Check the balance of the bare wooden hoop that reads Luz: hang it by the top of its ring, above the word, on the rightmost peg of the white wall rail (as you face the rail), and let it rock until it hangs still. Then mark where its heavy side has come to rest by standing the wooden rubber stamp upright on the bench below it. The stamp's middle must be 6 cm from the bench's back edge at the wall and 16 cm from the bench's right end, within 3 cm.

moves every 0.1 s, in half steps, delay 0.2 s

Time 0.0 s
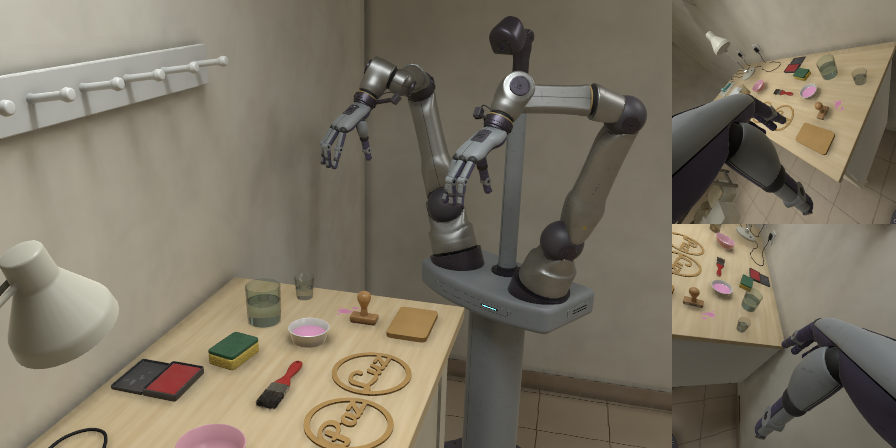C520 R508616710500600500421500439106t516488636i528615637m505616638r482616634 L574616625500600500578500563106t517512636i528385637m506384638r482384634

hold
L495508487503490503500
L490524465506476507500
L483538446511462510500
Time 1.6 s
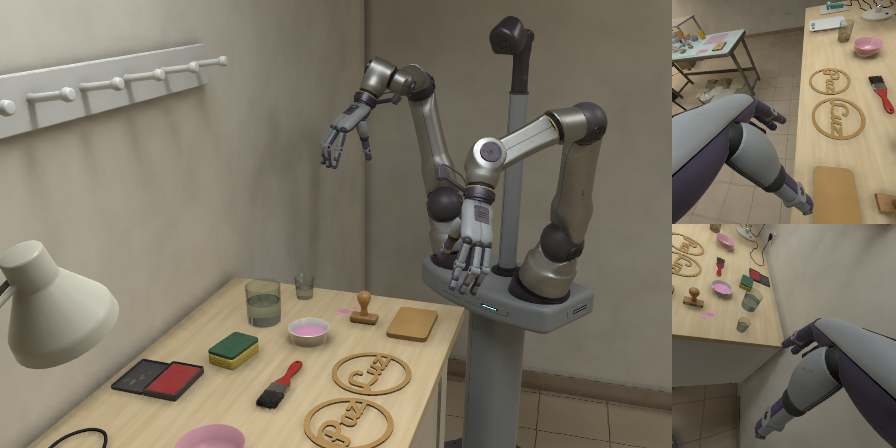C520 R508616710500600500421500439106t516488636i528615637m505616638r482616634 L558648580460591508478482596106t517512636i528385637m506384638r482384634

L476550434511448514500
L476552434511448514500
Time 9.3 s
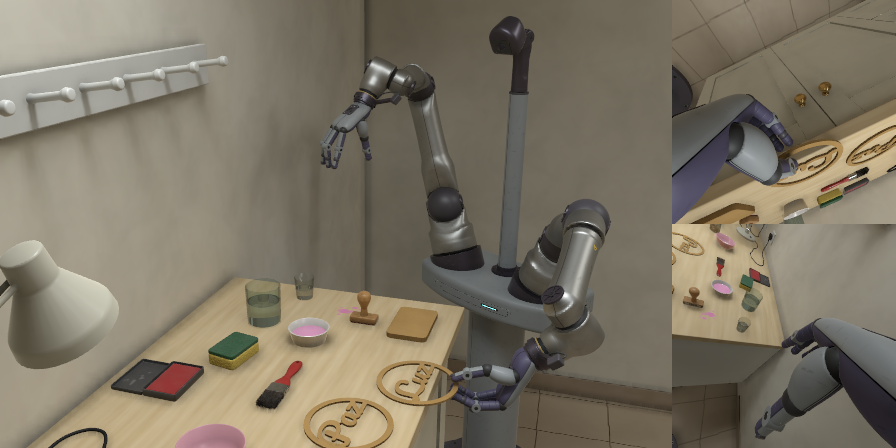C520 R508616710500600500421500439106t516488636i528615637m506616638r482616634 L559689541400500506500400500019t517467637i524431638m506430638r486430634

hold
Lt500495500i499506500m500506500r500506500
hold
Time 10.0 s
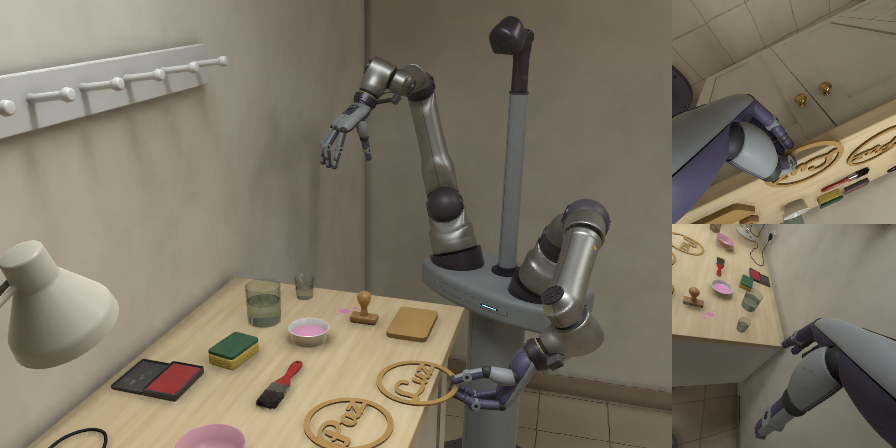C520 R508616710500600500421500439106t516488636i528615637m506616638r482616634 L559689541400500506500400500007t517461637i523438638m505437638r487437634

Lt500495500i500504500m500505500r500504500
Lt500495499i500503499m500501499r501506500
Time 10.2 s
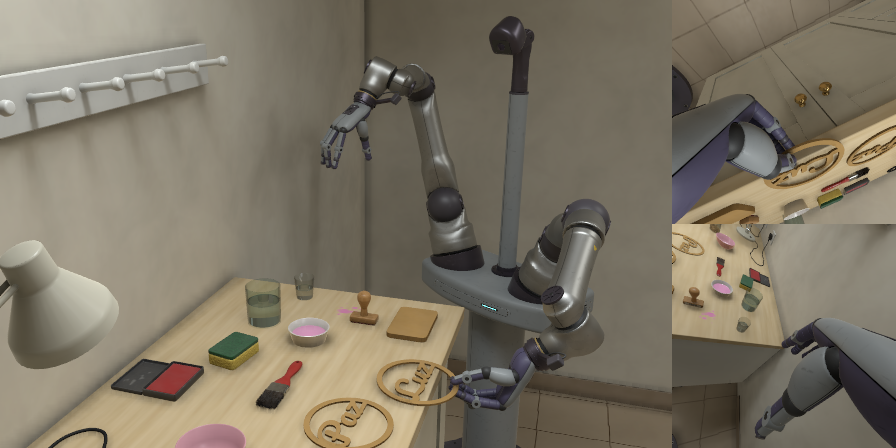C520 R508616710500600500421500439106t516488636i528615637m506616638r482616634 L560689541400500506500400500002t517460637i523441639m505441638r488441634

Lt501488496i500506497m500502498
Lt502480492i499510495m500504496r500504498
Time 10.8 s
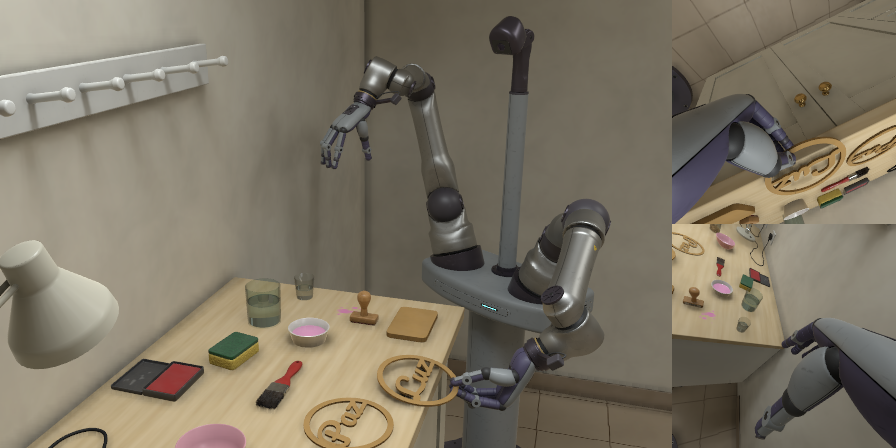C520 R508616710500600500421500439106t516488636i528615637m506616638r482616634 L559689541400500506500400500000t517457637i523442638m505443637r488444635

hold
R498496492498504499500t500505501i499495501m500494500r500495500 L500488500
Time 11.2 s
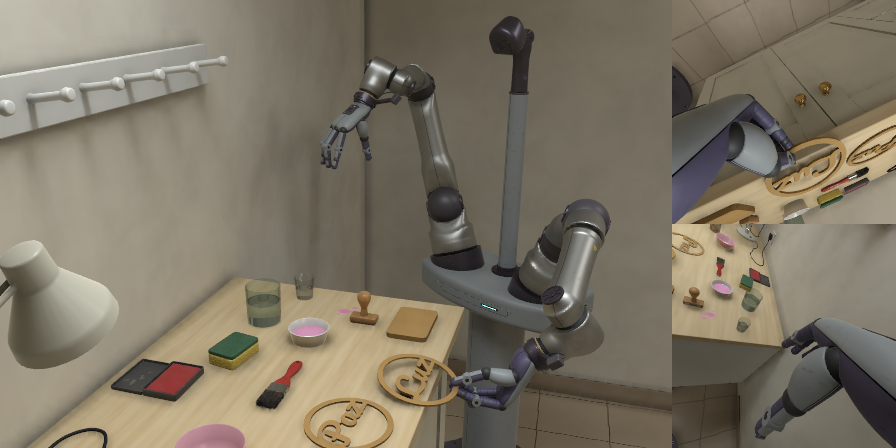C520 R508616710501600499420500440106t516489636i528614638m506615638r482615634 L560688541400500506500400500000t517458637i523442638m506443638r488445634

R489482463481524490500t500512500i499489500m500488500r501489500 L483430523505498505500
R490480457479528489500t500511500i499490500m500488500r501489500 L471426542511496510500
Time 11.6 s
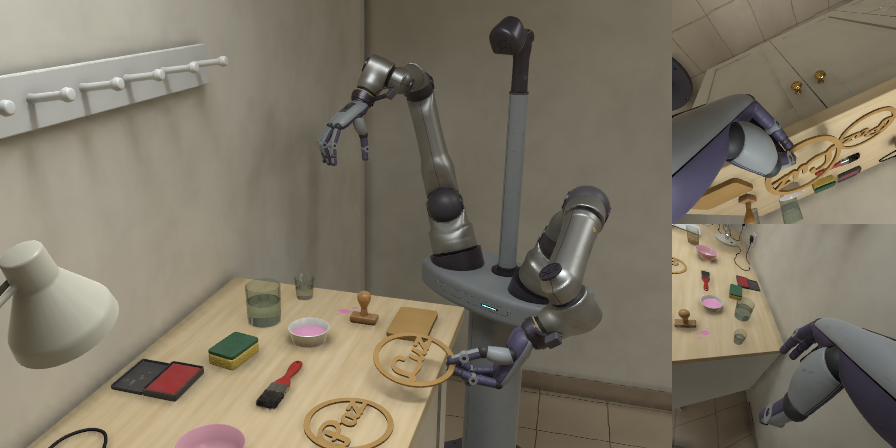C520 R506612701507599485411500455078t517504637i527599638m506599638r484600634 L556674546400496504504400496000t517458637i523442638m505444637r488446634

R488480458479528489500t500511500i499490500m500488500r501488500 L450444574516494517500
R490482457479528489500t500510500i499489500m500488500r501488500 L451444573518494516500
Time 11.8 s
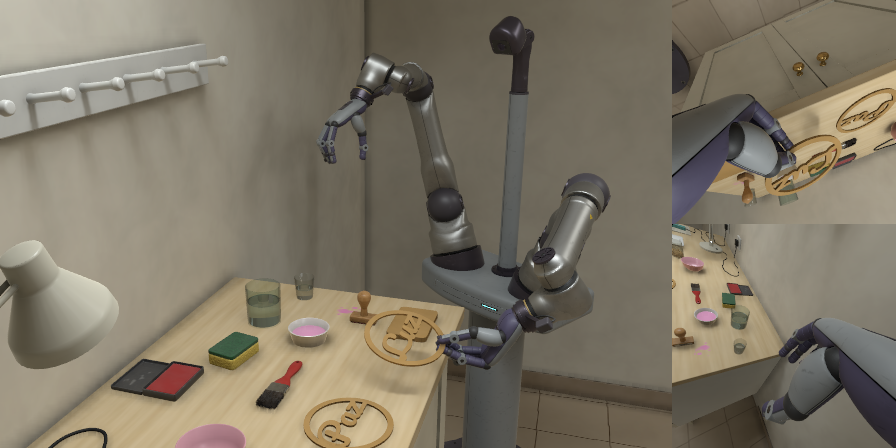C520 R505610696509597477406501465065t517511637i526591638m506592638r484592634 L550667553401489501510401490000t517458637i523442638m505444637r488446634

R490482457479528489500t500509500i499488500m500488500r501488500 L450444574518494516500
R492482457479526489500t500509500i499488500m500493500r501489500 L451444571516494517500
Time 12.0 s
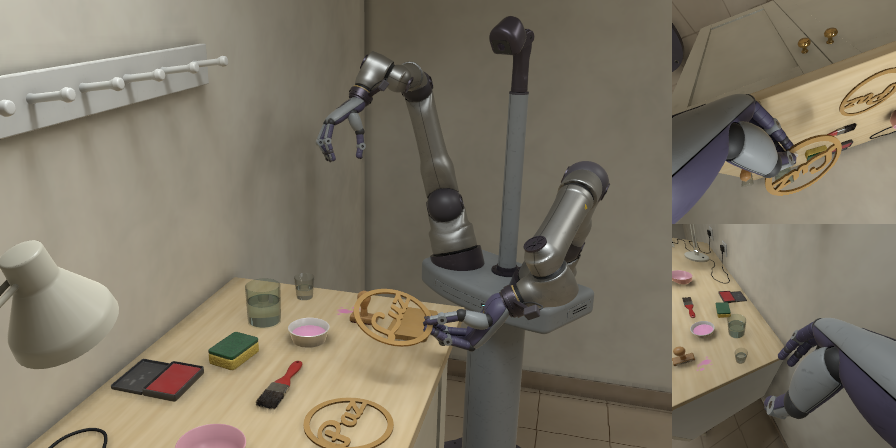C520 R504607690511594466403503477048t517518637i525584638m506582638r485583634 L544659563402482497519403482000t517458637i523442638m506444637r488446634

R492482457479526489500t500510500i499493500m500495500r501494500 L451444571516494517500t500480492i499514494m500503498
R492480457479528489500t500502499i500497499r500496500 L451444571518494516500
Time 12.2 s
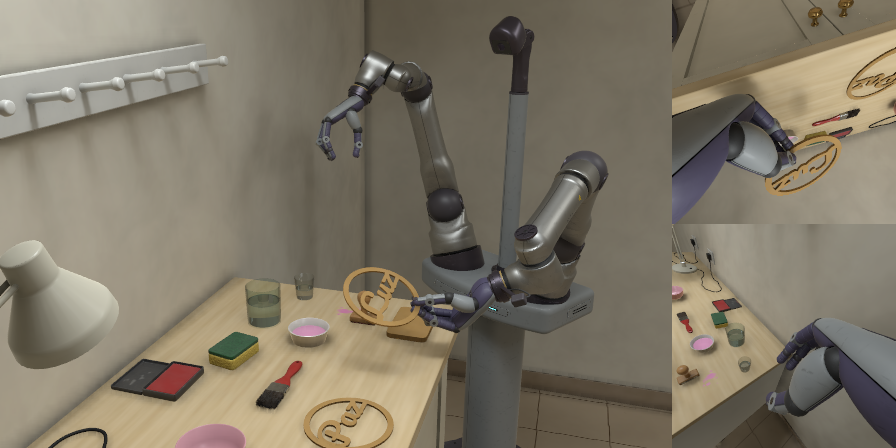C520 R503605686511591460401505484039t517522637i525578638m505577638r486578634 L539654569403477494523405479000t517458637i523442638m506444637r488446634

R492480457479528489500t501510498i499492498m500493499 L451444571518494516500
R492482457479528489500t500502500i500499500m500498500 L449444572516494517500
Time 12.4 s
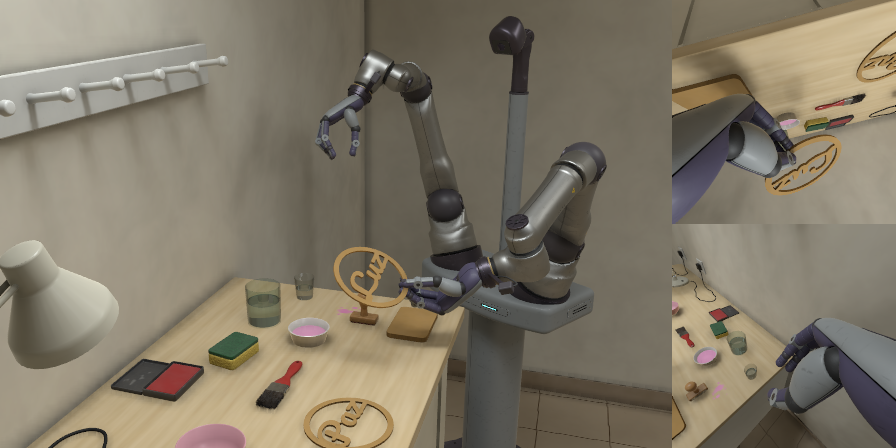C520 R502603681510587452401509495031t517527637i525575638m505576638r486575634 L534648576405472489530408473000t517458637i523442638m506444637r488446634

R492484457480528486500t500508499i500495499m500498499 L449446572516494517500
R492482457478528487500t499498501i500503501m500502500 L451444573516494517500
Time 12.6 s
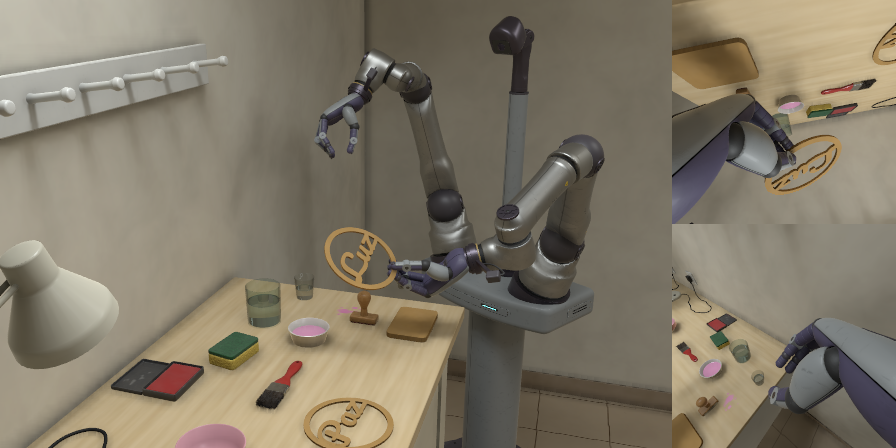C520 R501601676508582444401513504024t517531636i524570637m506572637r486574634 L528641584407467485537413468000t517458637i523442638m506444637r488446634

R494482456479526489500 L451444573516494517500
R494482456479526490500 L451444571518494516500
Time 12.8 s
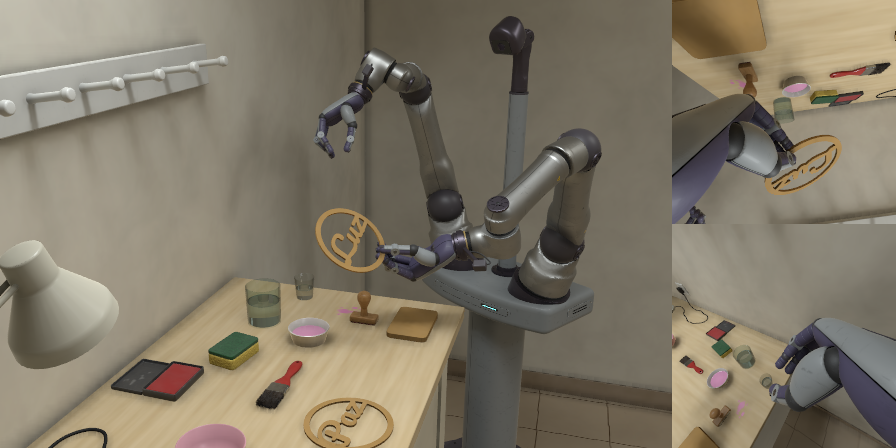C520 R500599671506577437403519514023t517533636i524570637m505573637r486574634 L523635592410462480543417464000t517458637i523442638m506444637r488446634

R493484454479528489500 L449444572518494516500
R494482456479528489500 L451444571516494517500
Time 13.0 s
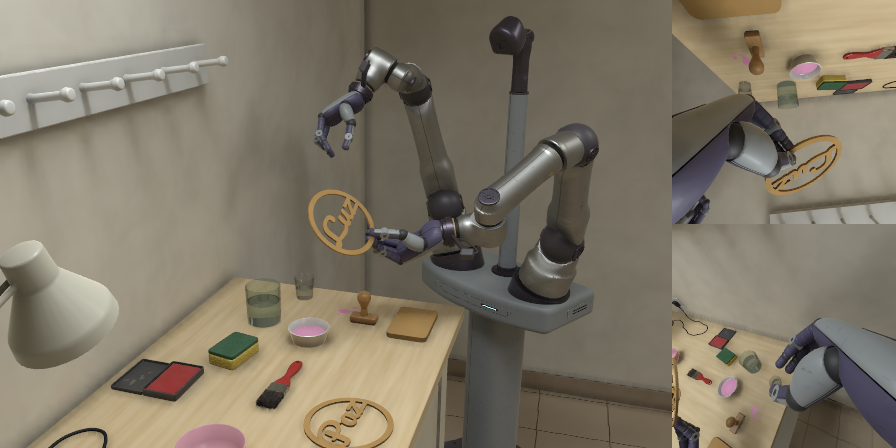C520 R498596664501571429406526524027t516530637i524573638m506574637r486574634 L516627601414457473550424459000t517458637i523442638m505444637r488446634

R491482455479528489500 L451446571516494517500
R493482454479528489500 L455450564514494515500
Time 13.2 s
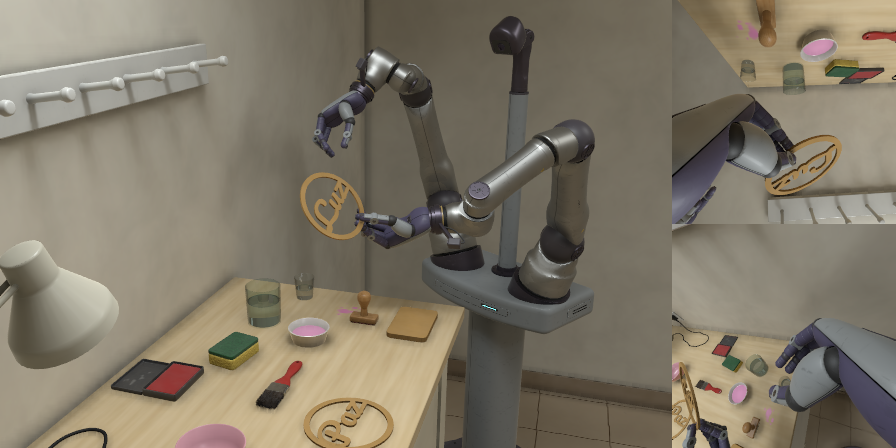C520 R498594660498566425409530530028t516529637i524573638m505574637r486574634 L512622607416455470555429456000t517458637i523442638m506444637r488446634

R493482454478528487500 L462456556513494513500
R494484456481526488500 L467462545511496512500
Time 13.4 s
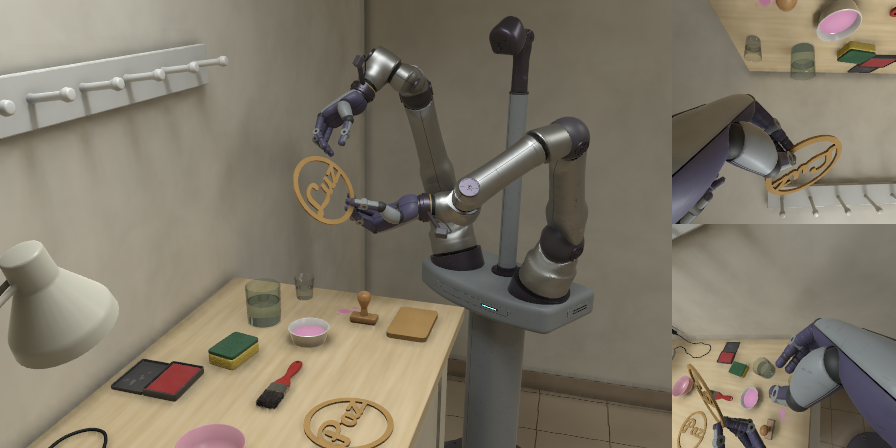C520 R497592655492560421415537536028t516529637i524573638m506574637r486574634 L507617614420452465560434454000t517458637i523442638m505444637r488446634

R494484456481526488500 L472470537508498508500
R496484458481524490500 L483480525506498507500
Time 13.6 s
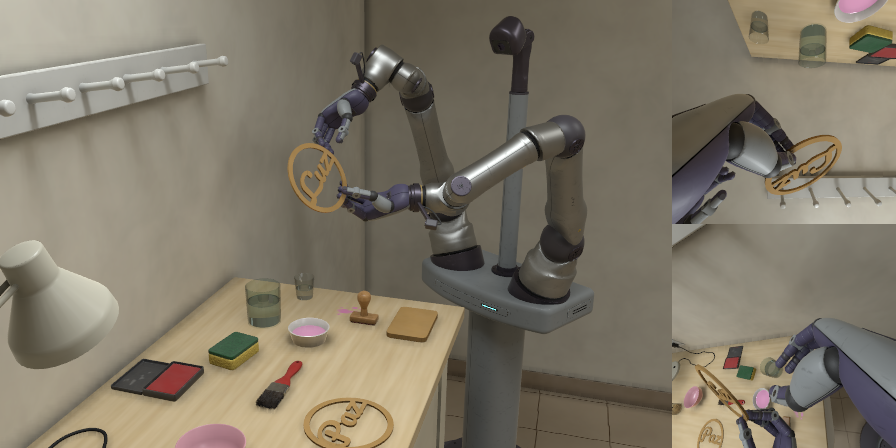C520 R495590650487555417420544542028t516529637i524573638m506574637r486574634 L503612619423450461563439452000t517458637i523442638m506444637r488446634

R496486464484522492500 L495492512t500480492m500502499
R495488468486518493500 L499500502
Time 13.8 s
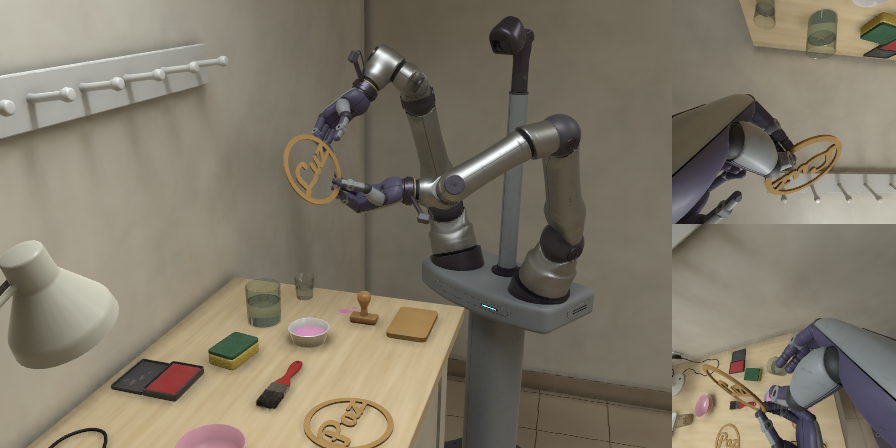C520 R495587645479548415428551546028t516529637i524573638m506574637r486574634 L501609622425449459566442451000t517458637i523442638m506444637r488446634

R496490474488514495500
R498494484493510496500
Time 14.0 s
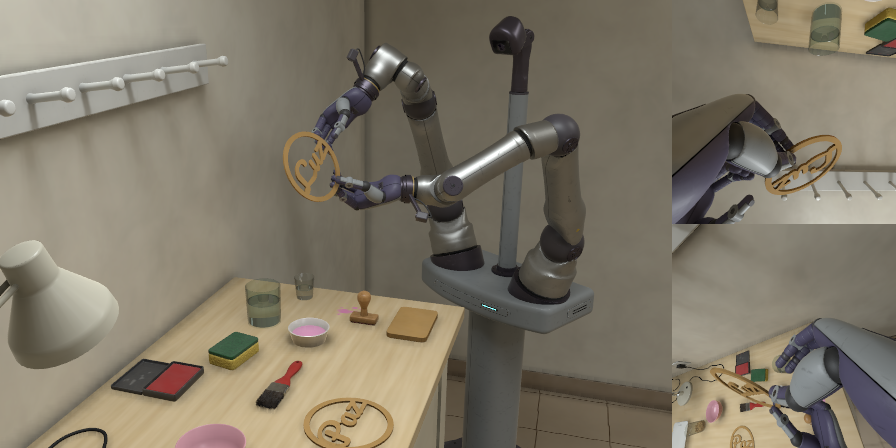C520 R494586642476545414431555548028t516529637i524573638m505574637r486574634 L501610622425449459566442451000t517458637i523442638m506443637r488446634

hold
hold
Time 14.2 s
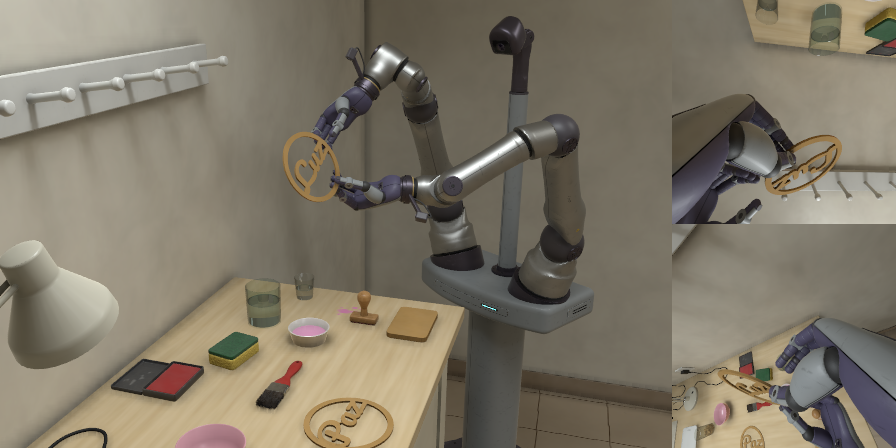C520 R494585640473543414434557549028t516529637i524573638m506574637r486574634 L501610622425449459566442451000t517458637i523442638m505443637r488446634

hold
hold
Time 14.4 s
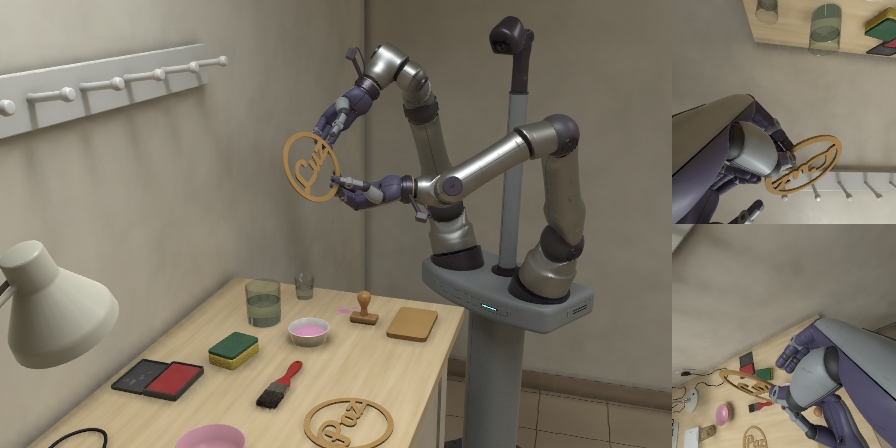C520 R494585640473543414435558549028t516529637i524573638m506574637r486574634 L501610622425449459566442451000t517458637i523442638m506443637r488446634

hold
hold
L500498500
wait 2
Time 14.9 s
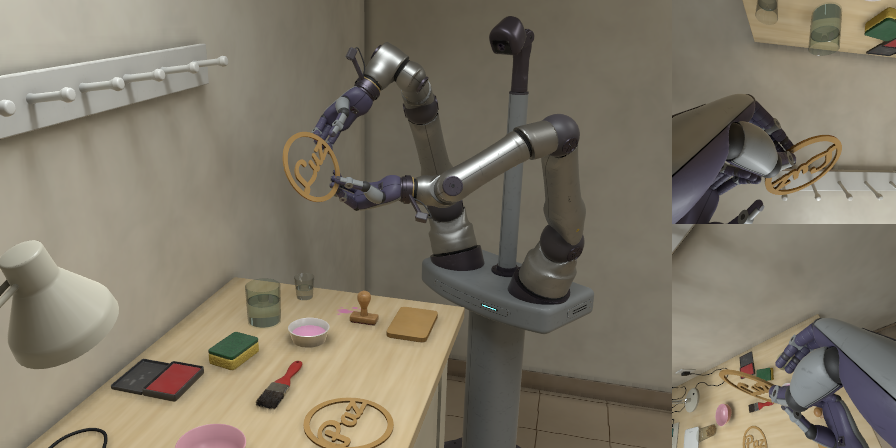C520 R494585640473543414435558549028t516529637i524573638m505574637r486574634 L501610622425449459566442451000t517458637i523442638m506443637r488446634

hold
R501498487505504505500t500501500i500499500m500499501r500499500
R505496476508506508500
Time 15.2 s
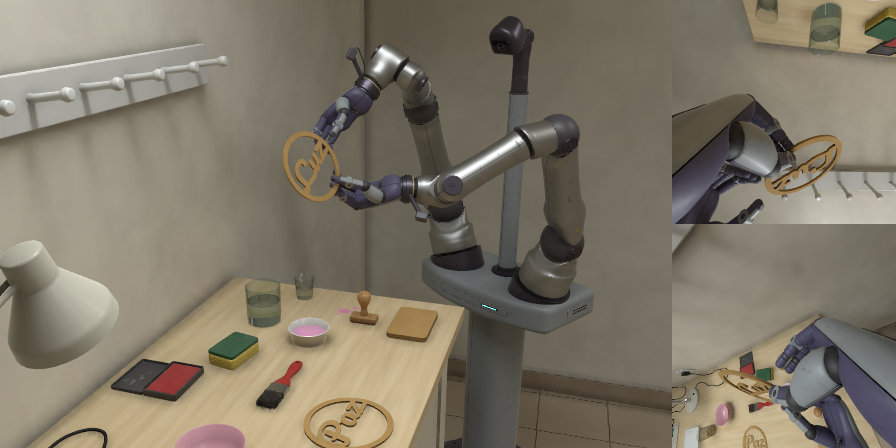C520 R494585640473543414435557549028t516529637i524573638m505574637r486574634 L501609622425449459566442451000t517458637i523442638m506443637r488446634

R507500468510504508500m500499500
R502500473508504508500
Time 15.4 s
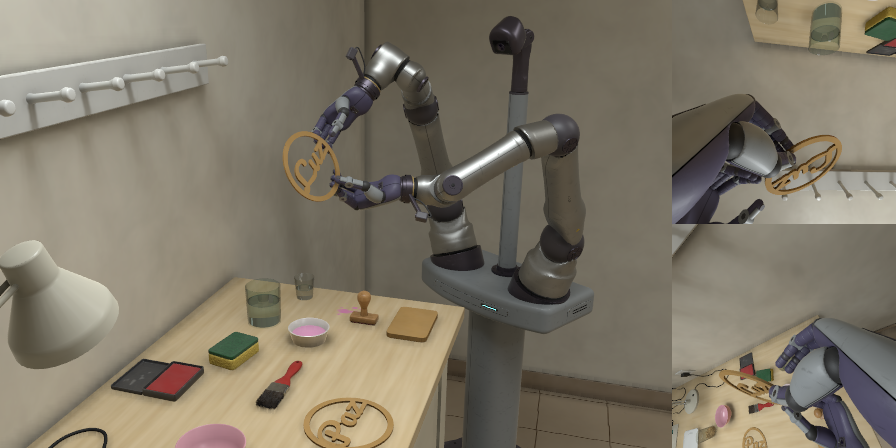C520 R494585638471545416434555552027t516530637i524573638m505574638r486574634 L501609622425449459566442451000t517458637i523442638m506443637r488446634

R497508472 Lt499480492m500502500
R493508481500502502500t500503500i500497500m500497500r500497500
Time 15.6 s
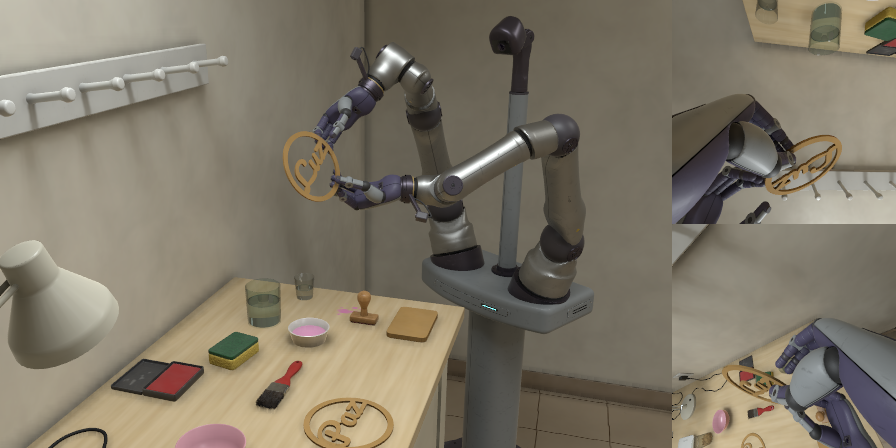C520 R494585635468547418433551555026t516530637i524572638m505573638r486573634 L501609622425449459566442451000t517458637i523442638m505443637r488446634

R492510483t501505499i500497499m500499500
R495508487t500502500i500498500m500498500
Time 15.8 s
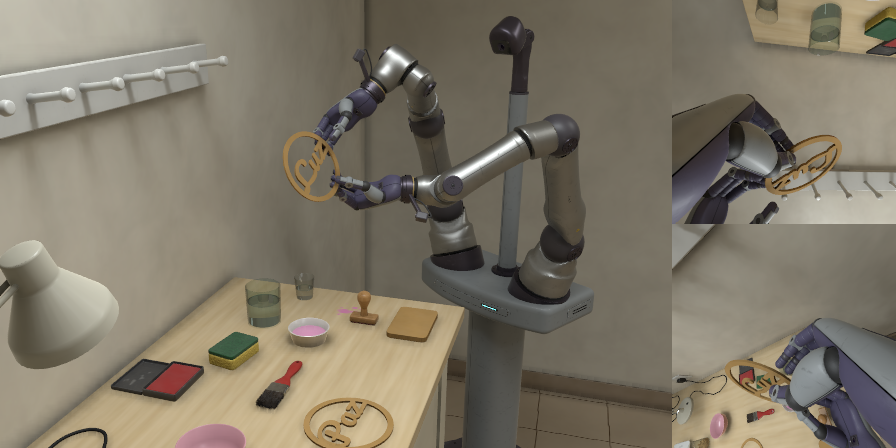C520 R494586633467547418433549556026t516530637i524572638m505573638r486573634 L501609622425449459566442451000t517458637i523442638m506443638r488446634

R496504493t500504499i500497499
Rt501509498i500494499m500497499
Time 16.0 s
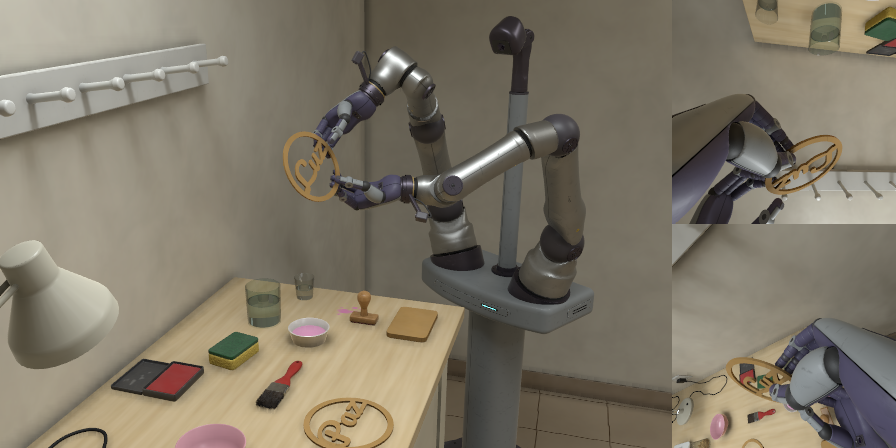C520 R493587631467547418433549556021t517533637i524570638m506571638r486571634 L501609622425449459566442451000t517458637i523442638m506443638r488446634

Rt500499500i500501500m500499500
Rt500499501i500500501m500498500r500497500
